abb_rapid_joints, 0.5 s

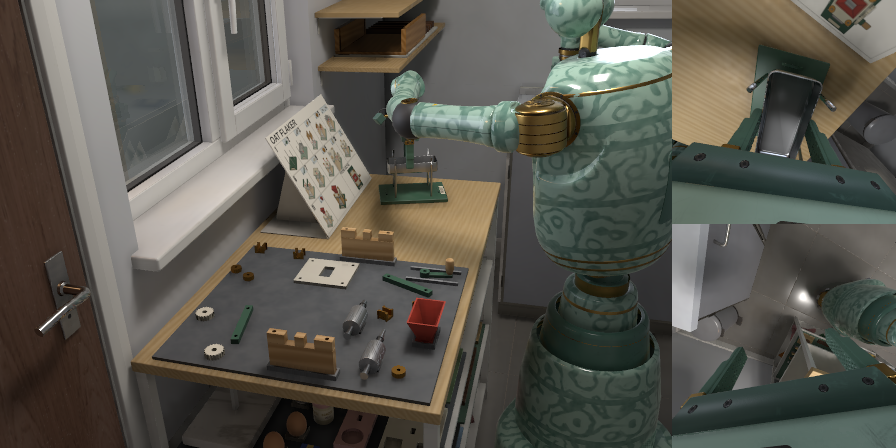R joints 114 101 -87 124 -131 132 -83, 324 -464 209, 1 0 -100, -86 50 0, 110. L joints 95 6 -86 65 120 -112 -44, 569 12 109, -1 0 -100, 65 -76 -1, 59. Torso joints 266. Base. Camera -472 1500 772, 60 -67 -43, -76 -65 -5
T_ROB_R: MoveAbsJ [114.1,100.7,-86.8,124.4,-130.8,132.0,-83.4], vmax, fine, tool0;
T_ROB_R: g_MoveTo 110.0;
T_ROB_L: MoveAbsJ [95.2,5.7,-85.8,65.0,120.3,-111.5,-44.5], vmax, fine, tool0;
T_ROB_L: g_MoveTo 59.3;
Set_torso [265.8];
Set_base [0.0,0.0,0.0];

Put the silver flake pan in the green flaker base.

T_ROB_L: MoveAbsJ [89.3,5.3,-86.3,63.5,112.8,-106.2,-48.0], vmax, fine, tool0;
T_ROB_L: g_MoveTo 49.1;
